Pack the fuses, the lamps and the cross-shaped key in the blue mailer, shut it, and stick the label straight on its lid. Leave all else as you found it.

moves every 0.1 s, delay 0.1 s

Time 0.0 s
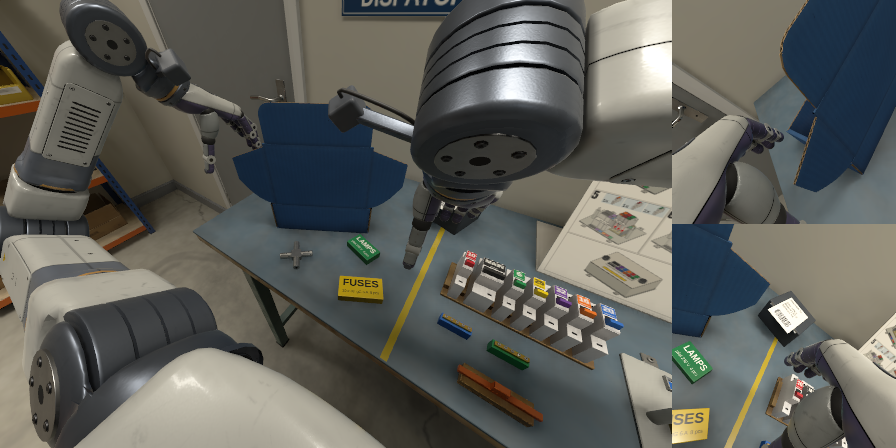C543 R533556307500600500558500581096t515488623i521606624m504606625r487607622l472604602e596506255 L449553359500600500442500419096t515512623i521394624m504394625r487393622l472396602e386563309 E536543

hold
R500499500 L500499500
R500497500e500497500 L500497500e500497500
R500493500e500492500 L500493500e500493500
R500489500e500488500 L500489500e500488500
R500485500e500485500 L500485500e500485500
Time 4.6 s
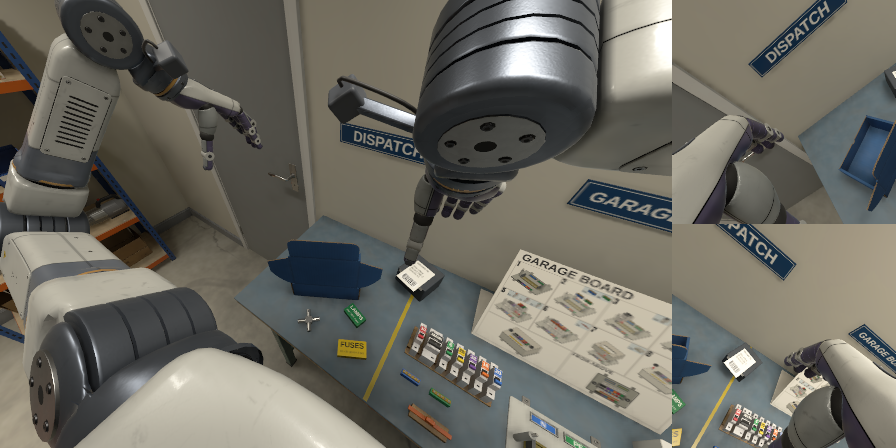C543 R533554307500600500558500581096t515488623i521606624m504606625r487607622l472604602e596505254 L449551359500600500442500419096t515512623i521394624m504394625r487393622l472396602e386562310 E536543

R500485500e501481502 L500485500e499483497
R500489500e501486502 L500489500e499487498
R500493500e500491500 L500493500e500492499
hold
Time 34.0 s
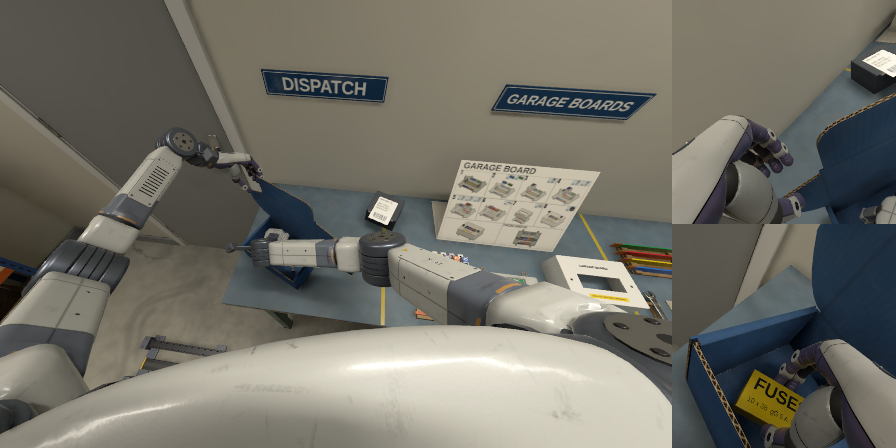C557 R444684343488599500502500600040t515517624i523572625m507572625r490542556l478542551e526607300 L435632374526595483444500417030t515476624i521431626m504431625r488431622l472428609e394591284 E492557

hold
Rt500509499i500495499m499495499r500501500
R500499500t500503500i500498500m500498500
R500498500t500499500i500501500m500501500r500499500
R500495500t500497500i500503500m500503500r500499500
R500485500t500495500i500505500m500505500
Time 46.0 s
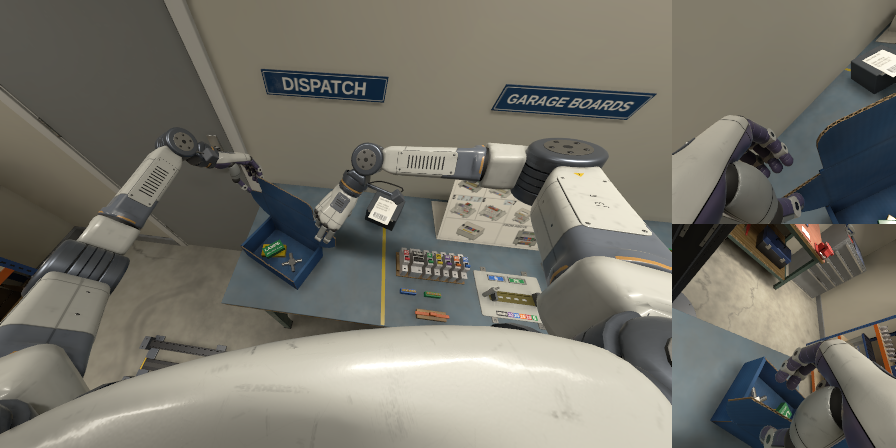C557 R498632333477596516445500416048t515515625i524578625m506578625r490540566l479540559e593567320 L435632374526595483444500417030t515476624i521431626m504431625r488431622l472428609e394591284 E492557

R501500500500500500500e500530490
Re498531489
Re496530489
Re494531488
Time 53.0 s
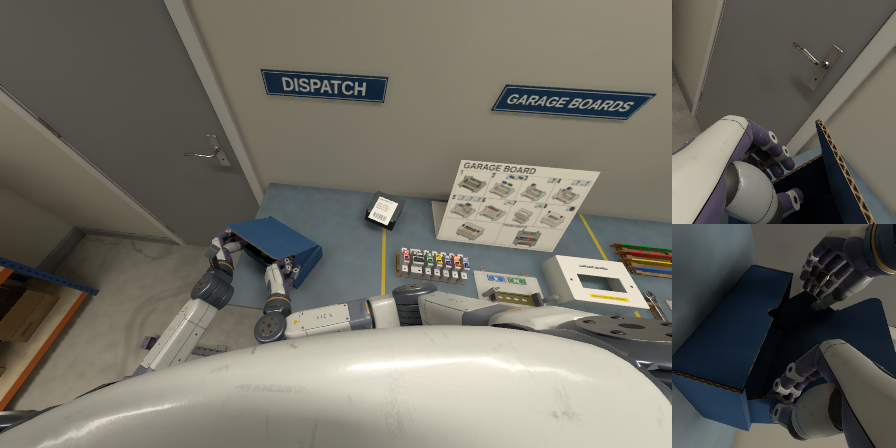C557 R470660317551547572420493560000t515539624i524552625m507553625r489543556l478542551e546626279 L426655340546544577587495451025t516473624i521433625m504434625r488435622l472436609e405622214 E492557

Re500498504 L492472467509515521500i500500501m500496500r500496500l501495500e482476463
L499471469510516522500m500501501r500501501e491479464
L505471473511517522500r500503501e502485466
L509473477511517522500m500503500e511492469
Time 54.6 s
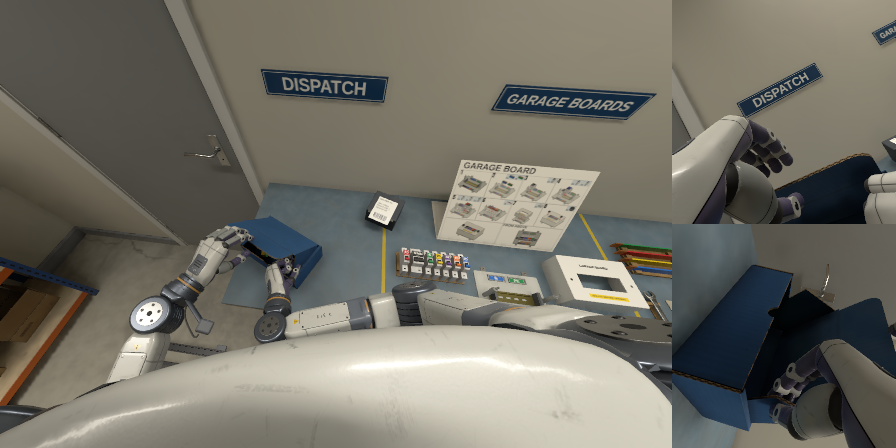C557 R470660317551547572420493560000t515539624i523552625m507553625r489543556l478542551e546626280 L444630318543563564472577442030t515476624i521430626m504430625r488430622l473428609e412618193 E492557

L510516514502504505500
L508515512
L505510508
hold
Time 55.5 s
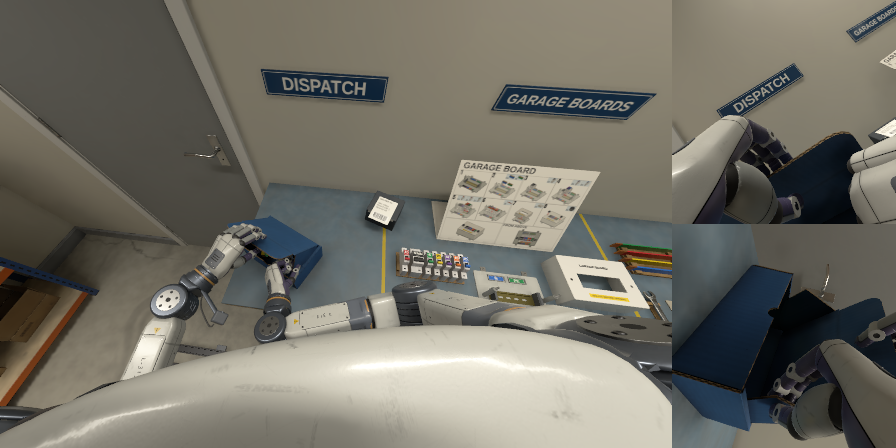C557 R470660317551547572420493560000t515539624i523552625m505553625r489543556l478542551e546626280 L448636323543564564464577446030t515476624i521430626m504430625r488430622l473428609e413622200 E492557

R499500499t500498500i500502500m501502500 L501499501t500496500i500506500m500505500r500505500l500505500
R498499498t500496500i500505500m501504500 L501499500500499500500t500496500i500506500m500505500r500505500l500505500
R495496493t500491500i499512500m501511500r500499502l500499501e496503492 L500499500t500496500i500506500m500505500r500505500l500505500
R489490485t501477499i500520500m500517500r501497503l501497503e492506482 Lt500496500i500501499m500505500r500505500l500505500
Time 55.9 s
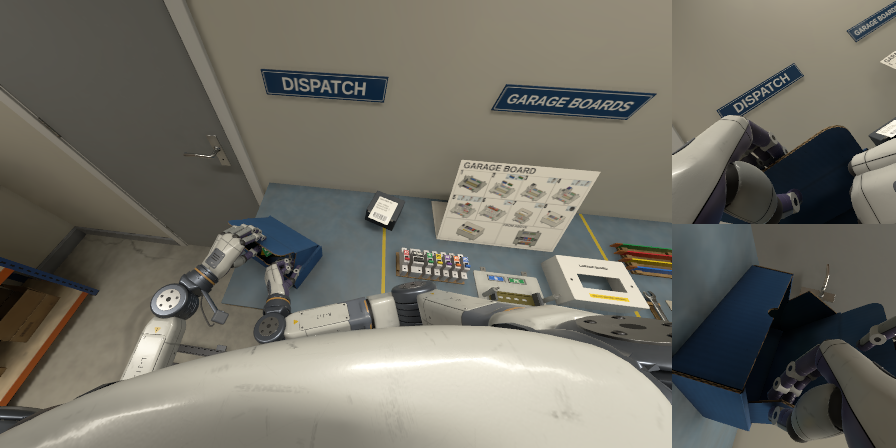C557 R470660317551547572420493560004t515536625i524554625m507555625r489543556l478542551e546626280 L448635323542564564465577446019t515471624i521437626m504436625r488436622l473434609e413622200 E492557

R491483475t500468499i500525501m499528501r500499505l501498506e494509472 Lt500496500m500505500r500506500l500505500
R499476467t500475499i500527500r500499503l501499503e500510472 Lt500496500m500501500r500501500l500505500
R518474470500500501500t500487500m499518500r500501505l500500502e516507487 Lt500496500i500499500l500505500
R538476480498500502500i500509499r500499505l500500502e534504500 Lt500496500i500499500l500504500
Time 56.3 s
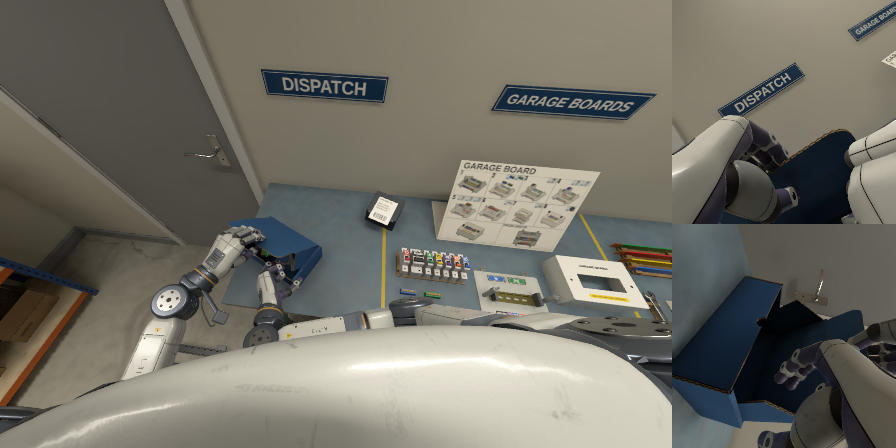C557 R468653306550547572420493560065t515505624i524585626m506584626r490541561l478540555e546630270 L449635323542564564465577446011t515465624i521438625m504441626r488441622l472441610e413622200 E492557

R551481498493500504500e550500508 Lt500496500m500499500l500500499
R555485516486500508500r500499503e560495511 Lt500496500
R546490534481500513500l500500502e559490516 Lt500496500i500499501l500499500
R533495548477500516500e551485521 Lt500496500
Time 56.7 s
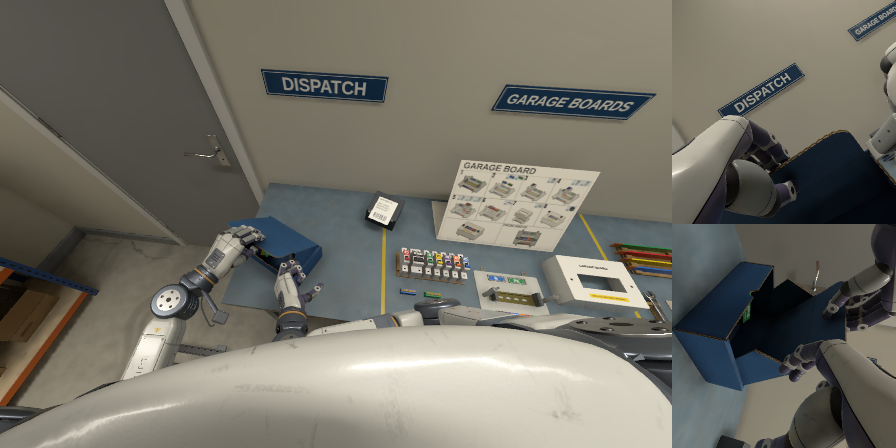C557 R484647305547557568420494560072t515503625i524590625m506590625r490540565l478540557e561629273 L448635323542564564465577446008t515461624i521438625m504440626r488440622l472442609e413622200 E492557

R515501556476500516500e535484524 L500501500503500498500t500494498i500503499m500503499r500501499
R501506561476500516500l501500501e520483526 L499503500508500495500t501485494i500510497m500507498r500503499l501502499
R490512559476499516500 L499504500513500491500t503476489i500514495m500509497r500503499l501503499
R483515557477499516500 L499503500516500489500t503476488i499512496m500509497r500503499
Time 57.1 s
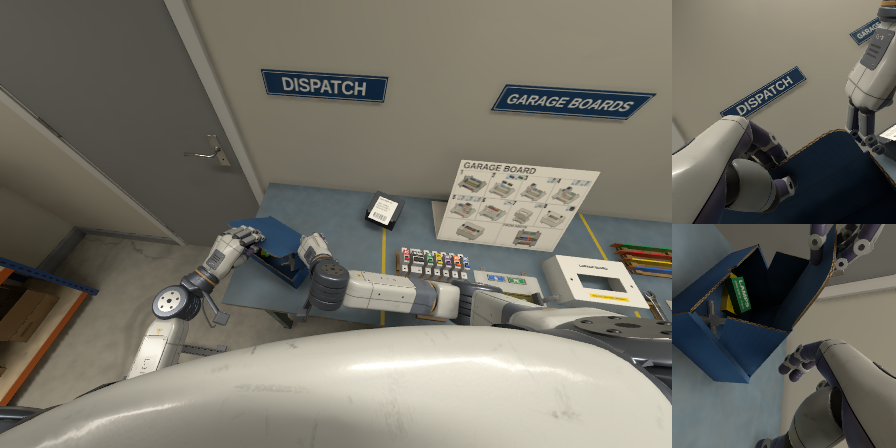C557 R491648328530586542421497562072t515503625i524590625m506590625r490540566l478540559e577622284 L449636323545558568468581452000t515456623i521442624m504442625r488441621l472441609e423625200 E492557

R478518555478500516500 L500503500517500488500r500503499e538513510
R474522552478500516500 L500503501517500488500e525509513
R473525548478499515500 L499504501517500488500i500510496e516507515
R473527542479499515500 L499505500517500488500e512507517
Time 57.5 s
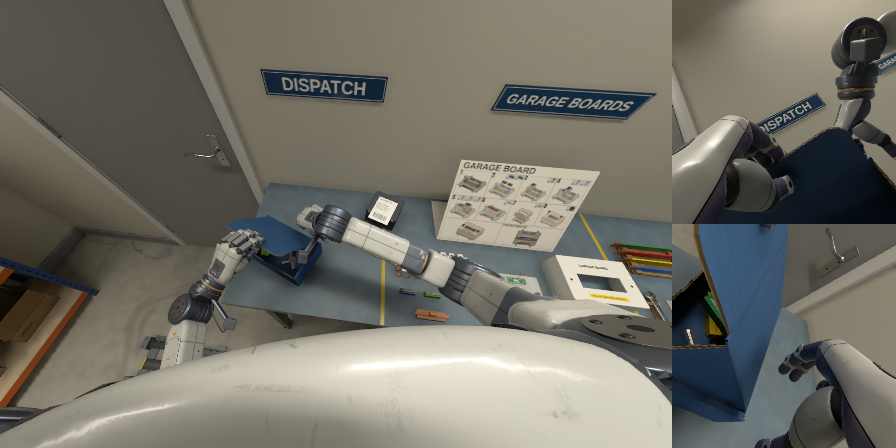C557 R482656348510599513421500562072t515503625i524590625m506590625r490540566l479540559e569617294 L449636324552534579481594472000t515455623i520442624m503443625r487442621l472440610e434629205 E492557

R476528532480500514500 L500505499516500488500e508507518
R480528518482500513500 L500505499516500489500e504506519
R485523505487499509500 L500505499514500490500e501505519
R489518494 L500506499511500491500e500504518
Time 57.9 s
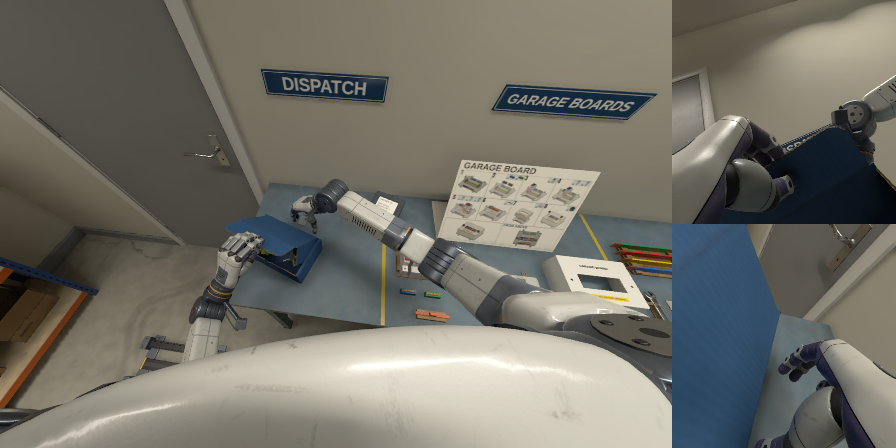C557 R473665358493599489421502561072t515503625i524590625m506590625r490540566l479540559e561615299 L449637323554511583493599492000t515455623i521442625m503443625r487442621l472439610e436631210 E492557

R493510491499500501500 L500505499507501493500e500502513
R496506492t501501500 L500502500e501501508
L500500500501500498500e501501503
Rt503502500 L501500501
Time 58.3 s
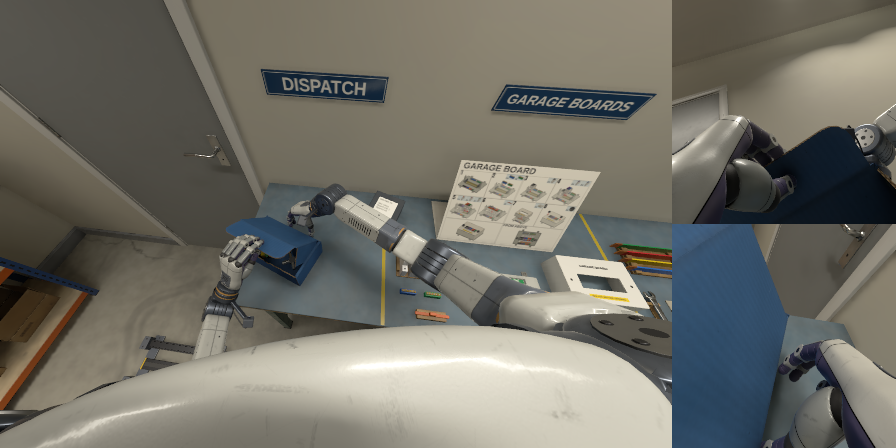C557 R470669356490598484421502561073t513502624i524590625m506590625r490540566l479540559e558615299 L448638323555497583501600503000t515455623i521442624m503443625r487442621l472438610e436632215 E492557

Rt504502500
hold
Rt505502500
R498500499500498500500 L502504500500495498500t503477489m501507496l500506499e504500497
R498500498500496500500t506503500 L503507499500492498500e505499494
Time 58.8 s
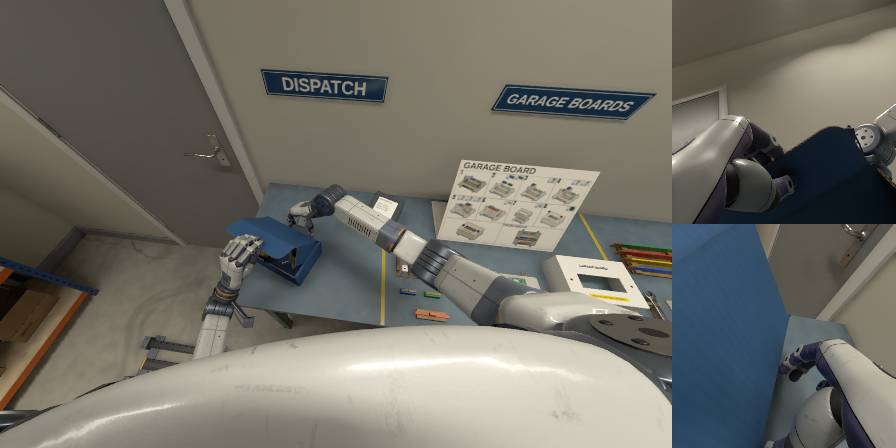C557 R470669356490598484421502561073t513502624i524590625m506590625r490540566l479540559e558615299 L448638323555497584501600503000t515455623i521442624m503443625r487442621l472438610e436632215 E492557

R497500498500494500500 L503510499500493498500e503499496
R497500498500495500500t507502501 L502511501500496499500t503478489m501508496r501504499l501507498e499500501
R497499498499496500500 L501512502e496501505
L500512503e495501506
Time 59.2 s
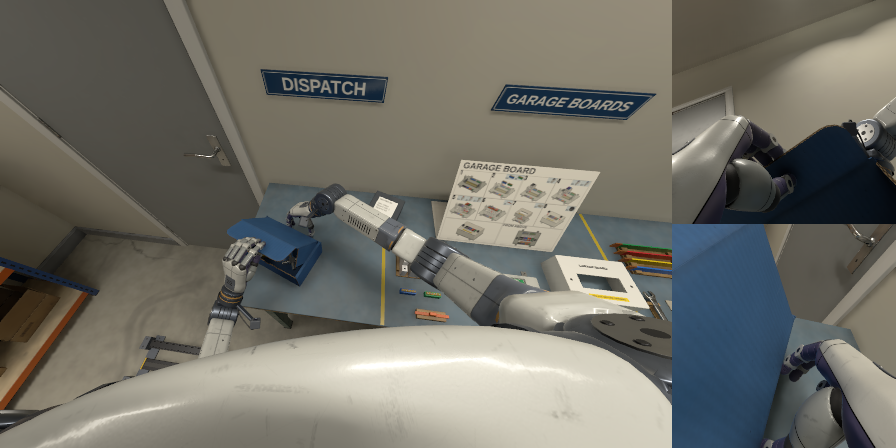C557 R470670356491598484417502555071t514504624i522591625m506590625r490540566l479540559e558614300 L449641323548496587501600504000t515454623i521442624m504442625r487441622l471439610e435632214 E492557

Rt506501500 L501512504t502480490i500511496m501509496r500505498e495501506
Ri502499500 L502512504e495501507
Ri503499500 L502511505e495500507
Rt506500500 L502511504e495500507
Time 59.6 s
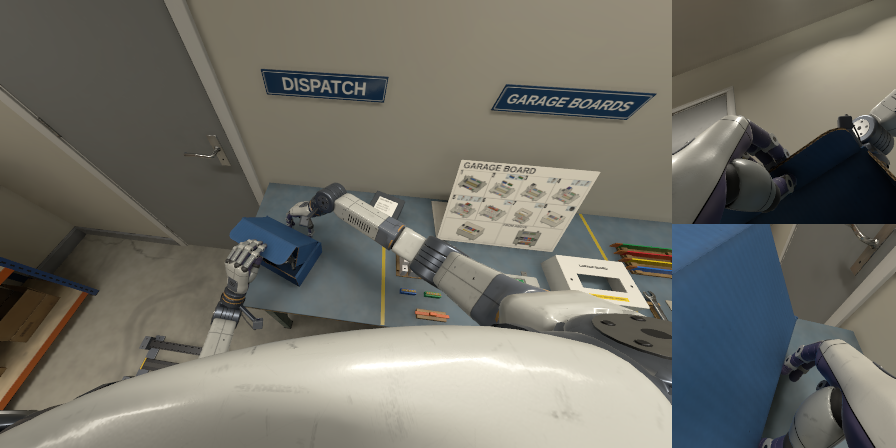C557 R470670356491598483416502554071t515504624i522590625m506590625r490540566l479540559e558614300 L449644323548496588501600504000t516454623i522442624m505442625r487442621l472443609e433632216 E492557

hold
hold
Ri503500501 L501503502
Rt505500501
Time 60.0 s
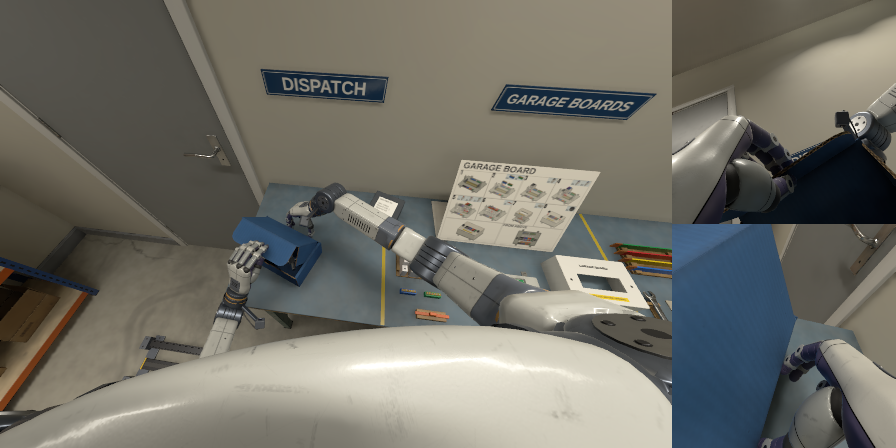C557 R470670356491598483416502554071t516504624i523590625m506590625r490540566l479540559e558614300 L449646324548495588502600504000t516455623i522442624m505442625r487442621l472445608e432632217 E492557

Ri503500500
Rt504500501
Rt502500500i502502500 L501505502t501489495i499506498m500505498r500502500
Rt500505500i501500500m500497500r500500499 L501508501497500501500t499500500i500501500m500501500r500501500e495500502
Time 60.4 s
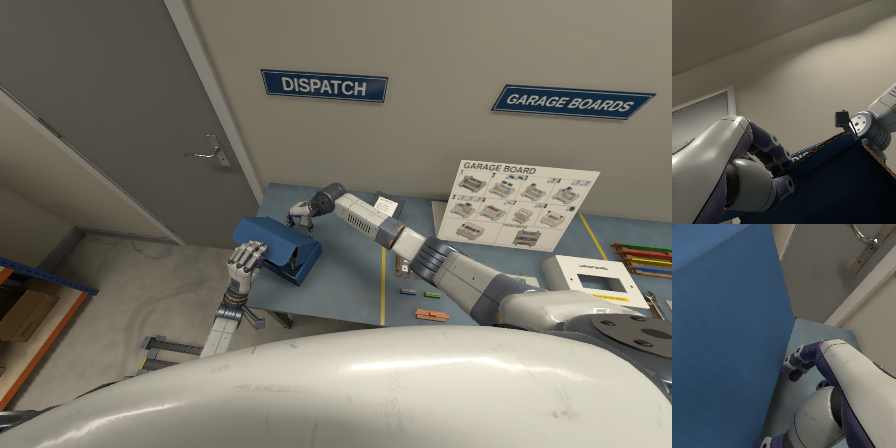C557 R470670356491598483416502555072t516504625i523590625m506590625r490540566l479540559e558614300 L449646324548495588502600504000t516455623i522442624m505442625r487442621l472445608e432632217 E492557

Rt500511500i500497501m500494500r500500497l500500497 L500512501496500502500t500502500i500498500m500498500r500498500l500498500e491499500
Rt500515499i500494500m500492499 L499515500494500503500t500503500i501496500m500496500r500496500l500495500e488498498
Rt501510499m500496499r500500497 L499516499491500504500t500514500i500489500m500492499r500489500l499488500e488497493
Rt501501500i501496500m500501500r500500497l501501498 L500516499486500507500t500525500i500479500m500486499r500483500l499484501e487494486
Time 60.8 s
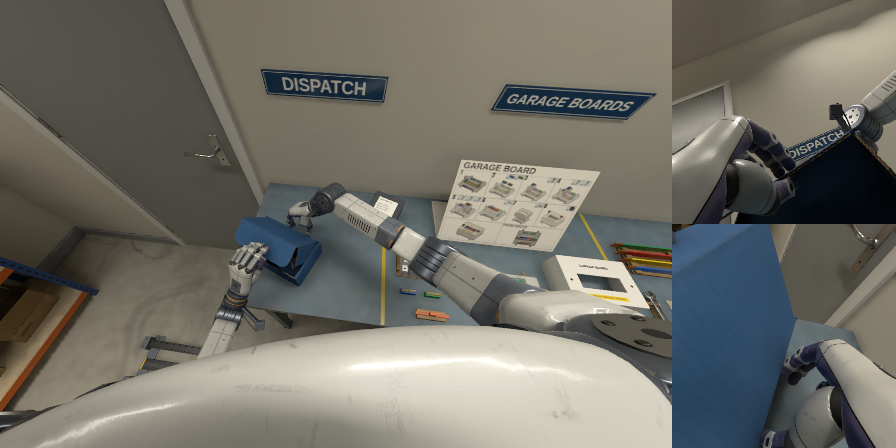C557 R469669355491598483416502555054t515516624i522588626m506583625r490540563l479540557e558614300 L449651324548503588499600498012t515461624i522435625m505434626r487437622l472439608e428631216 E492557

Rt501495501i502499500m500504501r500500497l501501498 L500515499483500509500t500523501i499478500m499487499r501485499l499487501e486492481
Rt500493501i502500500r500500497l500501498 L500513499482500510500t500513500i499482499m499487498r501490500l500489500e484491479
Rt501493500i502501500m500503500r500501498l500500498 L500510499481500510500i499498500m499493499r500497500l501493500e482490479
Rt501494500l500499500 L500508500481500511500i500508500m499498499r500501500
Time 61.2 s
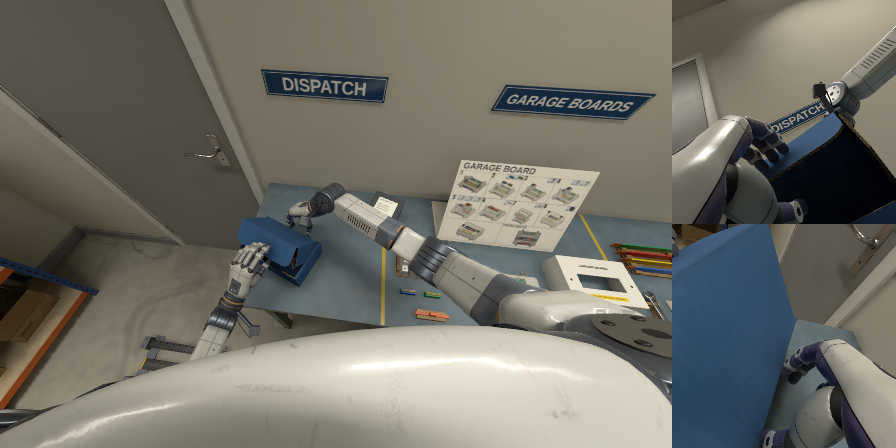C557 R469669356491598483416502555062t514511625i522588626m506587626r490540560l479541554e558614300 L449656323546528584487596476054t515482624i521413624m504414624r488420622l472423609e422628208 E492557

Ri502501500m500502500r500501501l500499501 L499506500481500511500i500511501m499502500
Rt501496500r500500502l500499502 L499506499482500510500i500510501m499504501r500503500
Rr500500503l500500502 L499505498486500508500i500511500m500508501r500501500
Rl501500502 Li500509499m501507501
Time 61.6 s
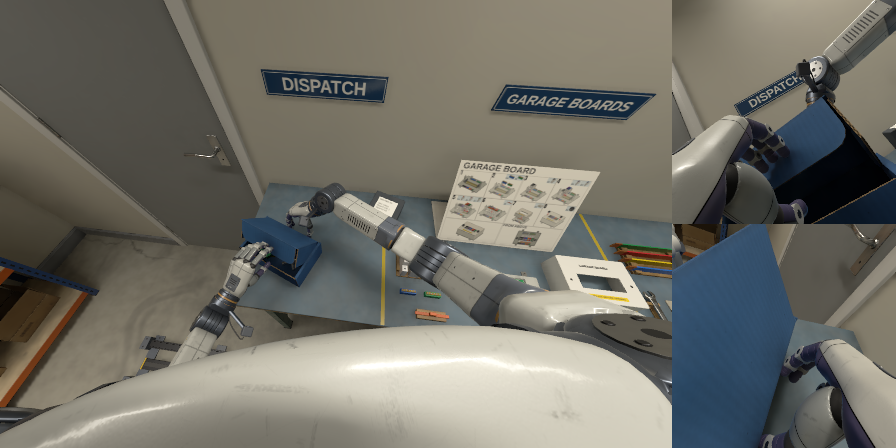C557 R469670355491598483416502555067t514507625i522589626m506589626r490541562l478540556e558614300 L449659322542551575476586455048t515483624i521422626m503418625r488423621l472421609e413623203 E492557

Rr500500502l501500502 L500502500497500502500i500507500m501506501
Rm500501500 Li500504500
Rt501498500r500500501l500500501 Li500500501
Ri501501500r500500501 Li500497500
Rl500500501 Li500496500
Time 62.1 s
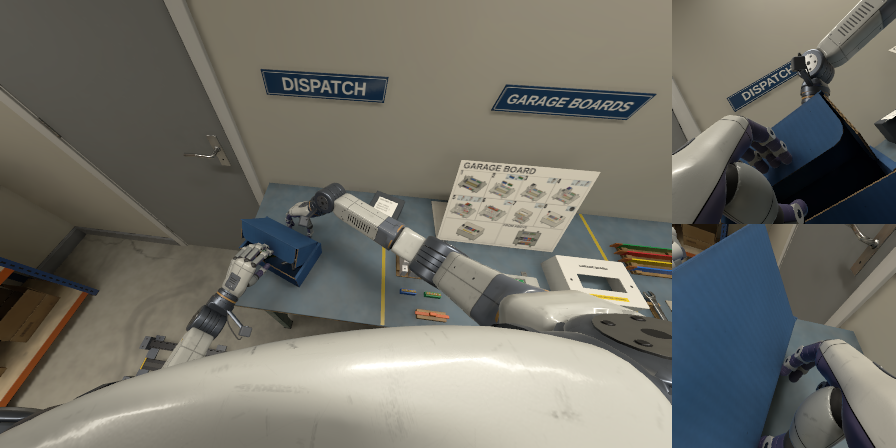C557 R469670355491598483416502554069t514506625i522589626m506590626r490541564l479540558e558614300 L448659322541553574474585453043t515483624i521427625m504423625r488423621l472421609e412622203 E492557

R497496502t501501500i501500500m500499500 Li500496500m500501500
R494491505t501503500i501499500m500498500r500500499l500500499 Li500496500
R491484500r500500497l500500498
R491480491
R489474482t500496500i502502500m500502500r500500502l500500502 L500501500499500501500m500499500
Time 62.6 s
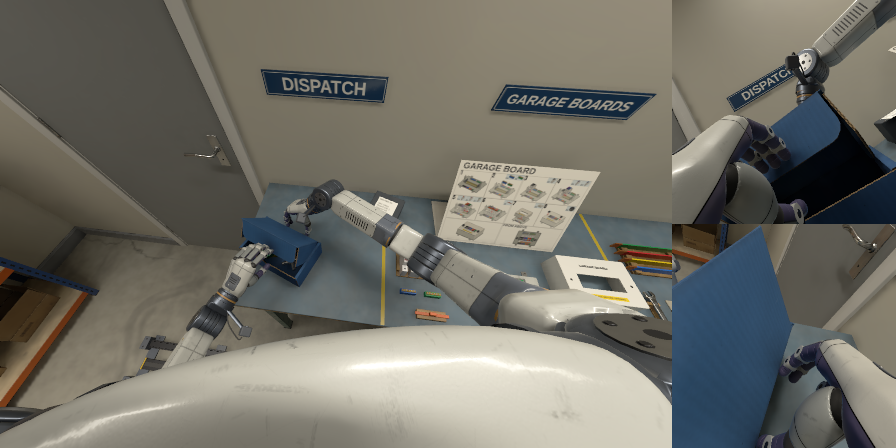C557 R468666356491598482416502554066t515508625i522588626m506588626r490541563l479540557e556613301 L448659322541553574474585453044t515483624i521423625m504424625r488423621l472421609e412622203 E492557

R489472478500500500500i502503500l500500502 L500502499
R487471475r500500502 L499504498498500501500i500501500
R485475473r500500502l501500501 L499506497498499501500
R484484472 L499507497498499501500i500502500
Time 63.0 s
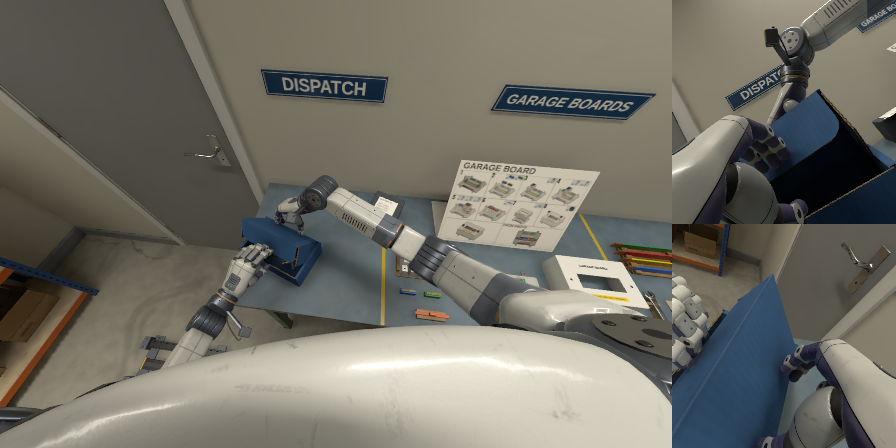C557 R463656348491598483416502555071t515504625i523591626m506590626r490541565l478540559e557614301 L448660321540554574474584453045t515483624i521422625m504423625r488423621l472421609e412622203 E492557

R484495472t501499499i501500499 L499508497
R487506475 L497515496
R489513480i502499500 L496522495
R492516486t504499500i502498500 L496520495
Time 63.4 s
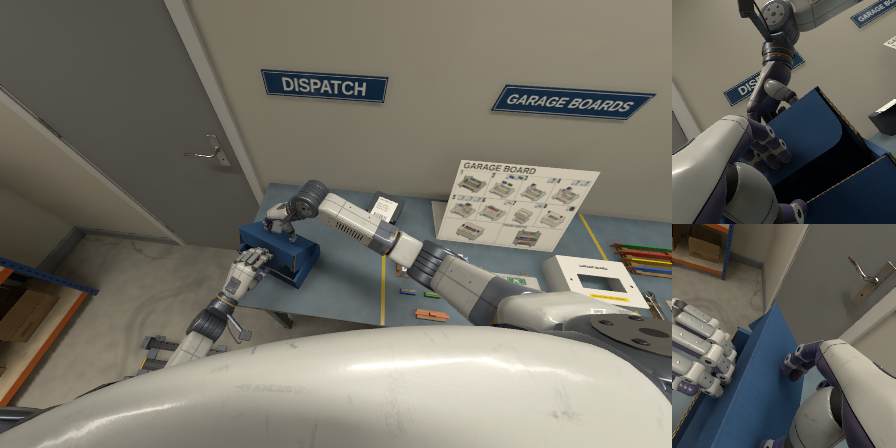C557 R457652338491598483416502555073t513503624i523592625m506590626r491540566l479539559e555617297 L447665319539556573473583451042t515483624i521426625m504425625r488423621l472421609e413623202 E492557

R494515490 L497512496
R496515492 L496505495i501497501
R497517492t504501501i502498501 L495501492m500496501
R497518492t505501501 L492496487m500495501
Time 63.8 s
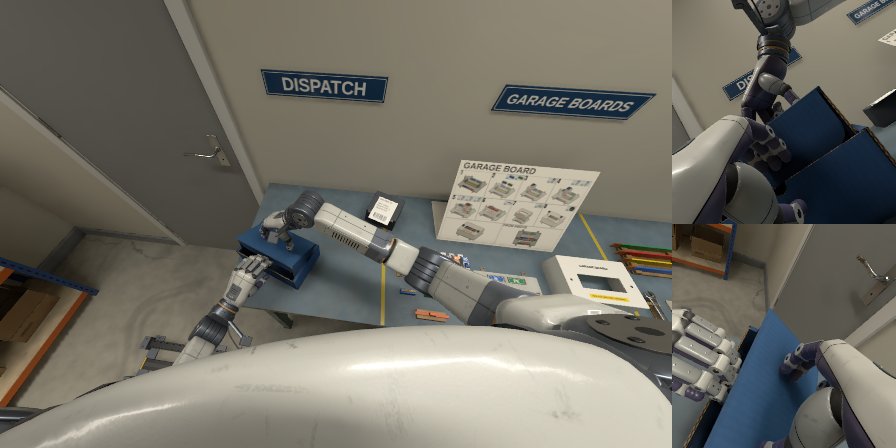C557 R455656335491598483416502555073t513502624i524591625m506590626r491540566l479539559e554618295 L446670317539556573473583451042t515483624i521425625m504427625r488423621l472421609e414623202 E492557

R496519493i501498501 L491492484m499494501
R497518494 L490488482i500496500
R498517495t502501500i500498500 L488485480i499499500m500499500
R499515497t499501500i499500500 L488481479i499501500m500502500
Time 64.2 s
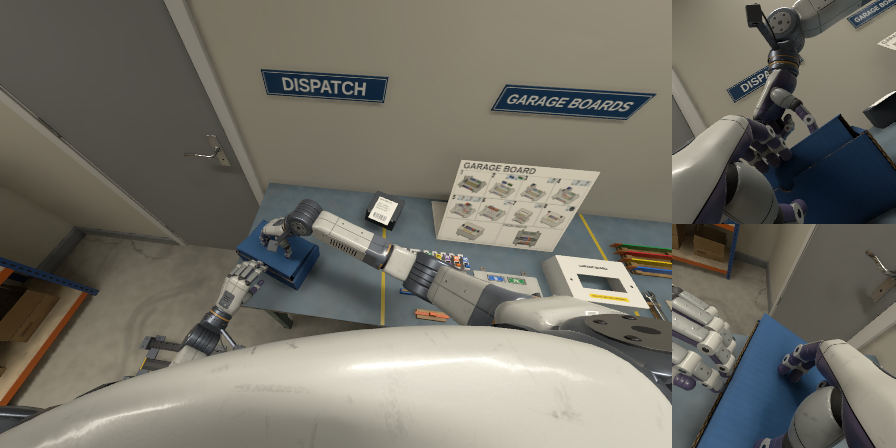C557 R454663332491598483416502554072t518503625i525589626m506590625r491540566l479539559e554620293 L442667310539556573473583451046t515483624i522422626m503421626r488423621l472421609e411618194 E492557

R499513497t498500500i499501500m501500500 L490479481
Rt497500500 L494485489
R500505499
hold
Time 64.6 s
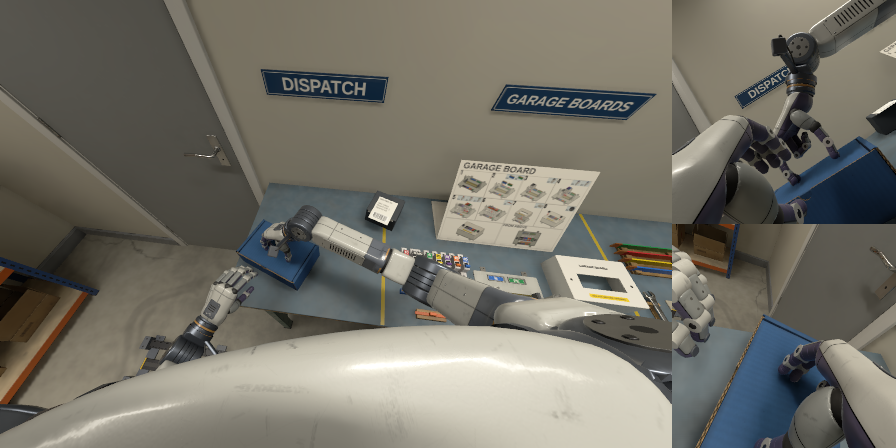C557 R454666331491598483416501555072t516503625i524590626m506590625r491540566l479539559e553621292 L439660304539556573473583451044t515483624i521423626m504423626r488423621l472421609e409613189 E492557

L500500501
hold
R505496501501502499500t500511500i500489500m500488501
R513483504503506499500
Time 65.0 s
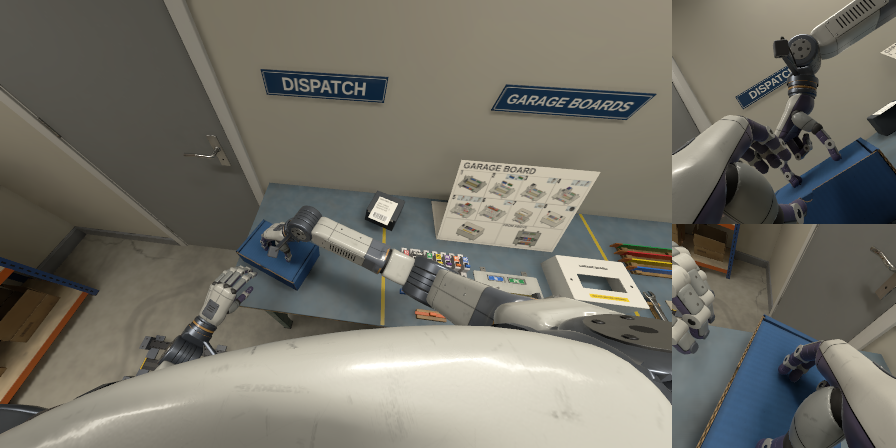C557 R454666331491598483416501555071t515504625i524590626m507590625r491540566l479539559e554621291 L439660304539556573473583451044t515483624i521423626m504423626r488423621l472421609e408613189 E492557

R525474509507512500500t500510500i500489500m500488500
R538474513511518500500t500509500
R548480514513523500500t500508500i500495500m500494500
R551483516514525500500t500502500i500495500
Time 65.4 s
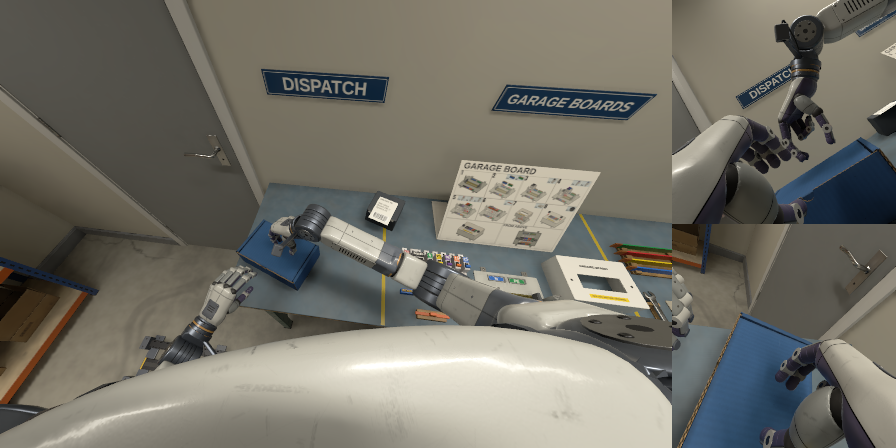C557 R462658334489599493425496566047t515515625i524578626m507577625r491540566l479539559e561622288 L439660304539556573473583451044t515483624i521423626m504423626r488423621l472421609e409613188 E492557

R551487517515526500500i500498500m500499500
R551490518515526499500t500506499i499495499m500497499r500500499e524508472
R551493518515526499500t500503500i500499500m500499500r499500500
R552495519515526499500t500506499i499496499m500496499r500500499
